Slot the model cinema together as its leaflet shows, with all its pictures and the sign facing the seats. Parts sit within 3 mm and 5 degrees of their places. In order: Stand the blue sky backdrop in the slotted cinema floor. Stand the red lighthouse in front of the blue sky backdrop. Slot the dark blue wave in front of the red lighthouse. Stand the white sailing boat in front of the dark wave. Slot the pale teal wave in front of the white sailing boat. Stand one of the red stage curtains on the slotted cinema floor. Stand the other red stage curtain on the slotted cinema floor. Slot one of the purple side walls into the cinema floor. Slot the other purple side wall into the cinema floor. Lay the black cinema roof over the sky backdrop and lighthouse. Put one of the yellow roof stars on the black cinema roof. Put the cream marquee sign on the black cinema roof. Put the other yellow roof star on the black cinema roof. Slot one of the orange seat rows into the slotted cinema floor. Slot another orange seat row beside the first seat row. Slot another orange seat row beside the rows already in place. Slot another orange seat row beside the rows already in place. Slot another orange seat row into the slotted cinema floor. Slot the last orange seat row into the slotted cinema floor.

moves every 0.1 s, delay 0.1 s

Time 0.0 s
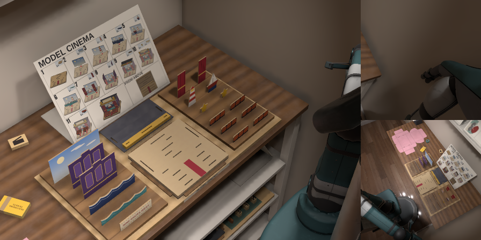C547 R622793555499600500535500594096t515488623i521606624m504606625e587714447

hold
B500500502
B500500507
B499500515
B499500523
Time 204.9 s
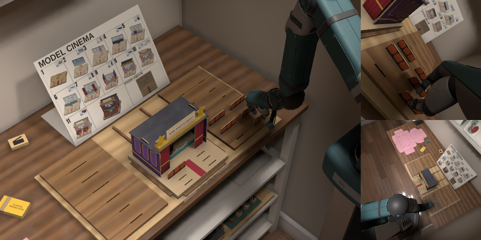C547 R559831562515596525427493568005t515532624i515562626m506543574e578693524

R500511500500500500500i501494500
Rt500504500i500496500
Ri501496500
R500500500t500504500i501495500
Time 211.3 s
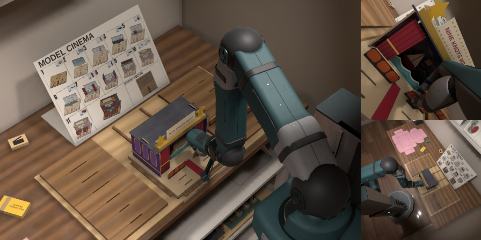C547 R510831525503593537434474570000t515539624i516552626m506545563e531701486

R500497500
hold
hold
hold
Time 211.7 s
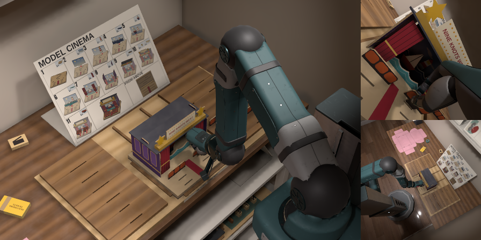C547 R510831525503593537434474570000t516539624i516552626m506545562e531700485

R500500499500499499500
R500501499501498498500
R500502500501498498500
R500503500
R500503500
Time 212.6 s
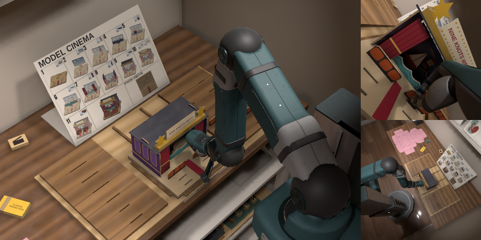C547 R510832524504592538432475569000t516539624i516552626m506545562e531702486

R500502500
R499503501
R499504501
R499504502
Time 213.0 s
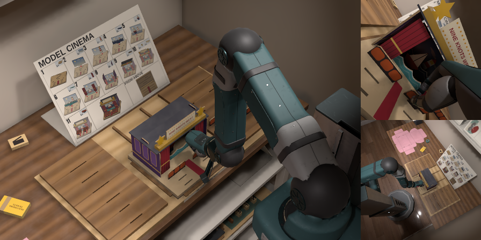C547 R510833524504592538432475569000t516539624i516552626m506545562e531702486

R500504502t500507498
R500504502
hold
hold
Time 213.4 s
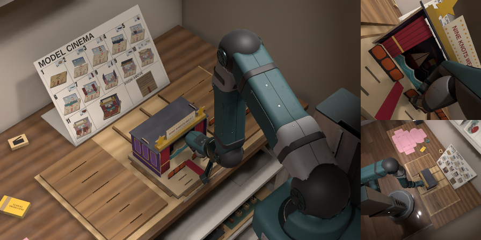C547 R509834525504592538432475569000t517539624i516552626m506545562e530703486

hold
R501503502
R501504503
R502504503
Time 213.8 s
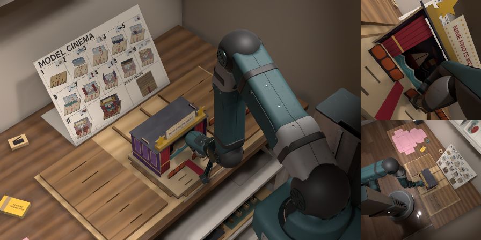C547 R510834525504592538432475569000t517539624i516552626m506545562e530704486

R502503503500501500500
hold
hold
hold
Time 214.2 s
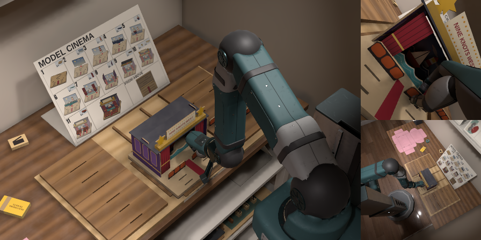C547 R510835526504592538433475569000t517539624i516552626m506545562e531704487

Rt498507498
R500502502
R501503502
R502503503
R502503503
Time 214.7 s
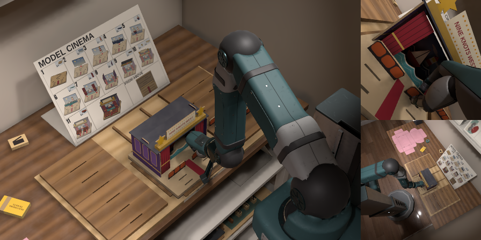C547 R510835526505592538433475569000t516539624i516552626m506545562e531705487

hold
hold
hold
R501503502500501500500
R502504503
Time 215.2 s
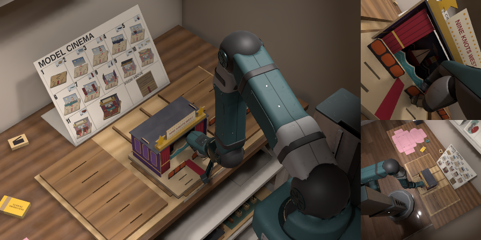C547 R511836526505592538433475570000t515539624i516552626m506545562e531705487

R502504503
R502503503
hold
hold
hold
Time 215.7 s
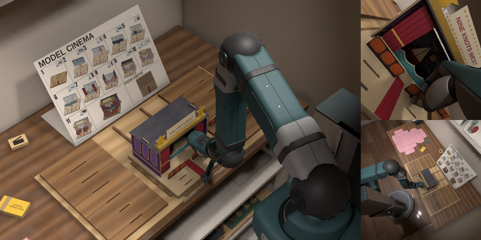C547 R511836527505592538433475570000t516539624i516552626m506545562e531706488

Rt500503499i501496498
Rt499500500i500499500
Rt500498500i500502500
Rt500495500i500504500
Rt499494500i499504499
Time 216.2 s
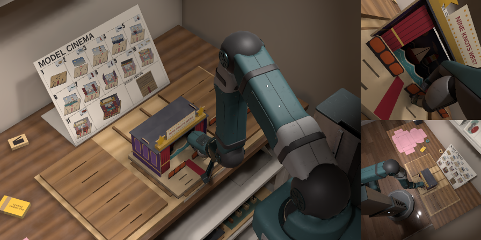C547 R511836527505592538433475570000t516539624i516555626m506545562e531706488

Ri499504499
Rt499494501i499504498
Ri500503500
R501498500t499493502i500501501
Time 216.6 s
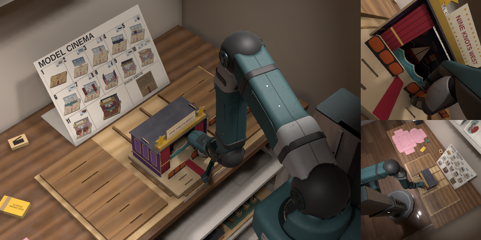C547 R511836527505592538433475570000t517537623i516557625m506545562e532706488

R501491499t498492502
R503482497i500499500
R506474494500501500500t500502500i500501499m500500502
R510474491497501499500t500502500i499503500m500499507
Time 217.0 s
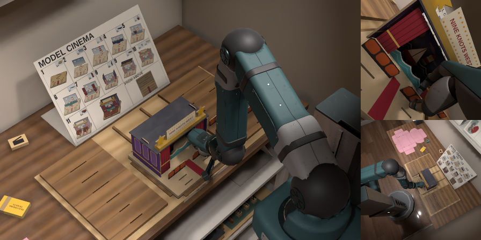C547 R512833527505592538433475570006t515530625i516558626m506545562e532702487

R512477489493501496500i499504500m500497507
R510483490490500494500m500500505
R507491494488499493500m500500502
R504498497491499494500m500500502
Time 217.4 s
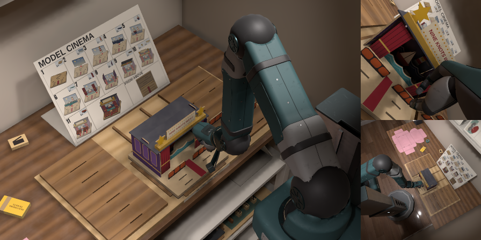C547 R516823522511595529433486573005t515532625i515562626m506544569e537687481

R501500500495500497500m500500502
R500500500m500500502
Rm500500502
Rm500500502
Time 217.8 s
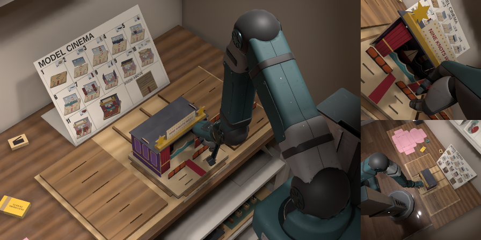C547 R517823522515596522432493573006t515532625i515562626m506544571e537686480

Rm500500502 B496500500
Rm500500502 B485500500
B470500500
B455500500
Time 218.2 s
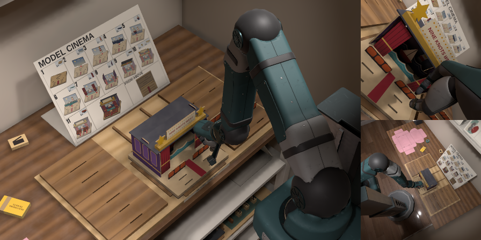C547 R518823523515596523432493573006t515532625i515562626m506544574e539686481

B445500500
B441500500
B443500500
B449500500
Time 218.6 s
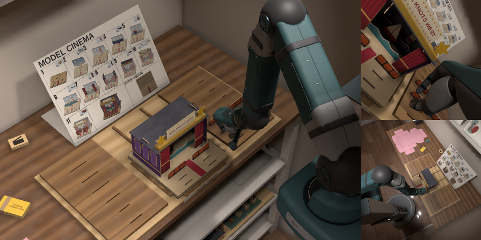C547 R535823537515596522432493573006t515532625i515562626m506543574e554686495

B460500500
B476500500
hold
hold
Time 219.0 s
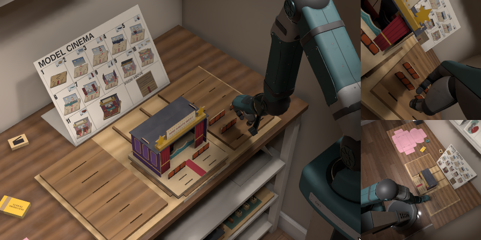C547 R547823549514596522432493573006t515532625i515562626m506543574e567686507

hold
hold
hold
hold
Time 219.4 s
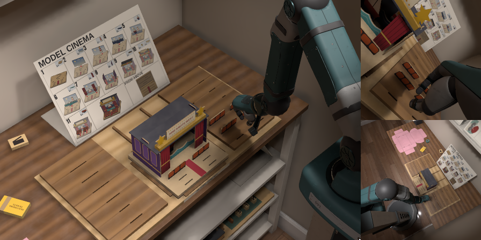C547 R547823548515596522432493573006t515532625i515562626m506543574e567686507

hold
hold
R492504506500499500500
R482507511500497500500
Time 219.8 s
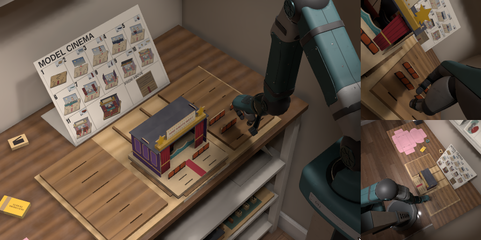C547 R547823548515596522432493573006t515532625i515562626m506543574e567686507

R473511515500496500500
R471513517500496500500
R480518512500497500500
R490521505501498500500t500506500i501494500
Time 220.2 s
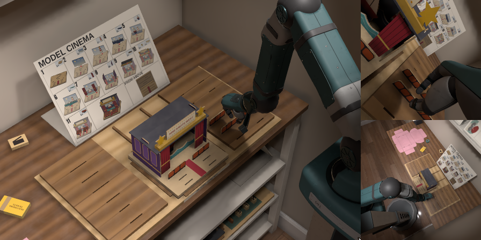C547 R538827554514596523429494570006t515532625i515562626m506543574e563691508

R497518501
R499513500t500506500i501494500
Rt500506500i501494500
R500502499t500505500i501494500
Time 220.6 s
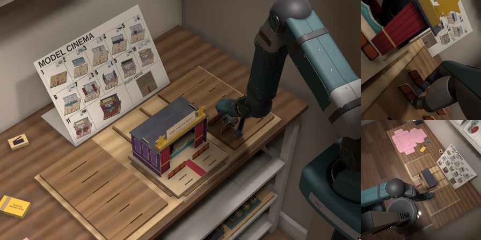C547 R535834556514596524428493569000t515537625i516557626m506543574e560698511

Rt500504499
Rt501507497i501492497m500500498
Rt501512496i501490496m500500497
Ri501492496m500500497
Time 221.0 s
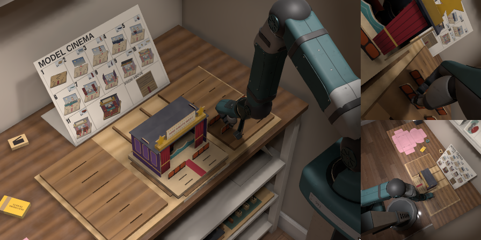C547 R535835556513596524428493569000t515539625i517553626m506544574e560699511

R500499500t501511496i501494497m500500497
R500491500m500500497
R500483500i501495498m500500497
R502481498i501495498m500500497
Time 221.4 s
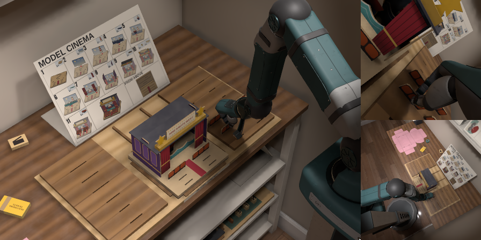C547 R535834556513596524428493569000t515538625i517551625m506544570e560698510

R505483495
R514488486499501500500i501496498m500500497
R522493478499502500500t502510497i501496498m500500497
R524496476500503500500m500500497
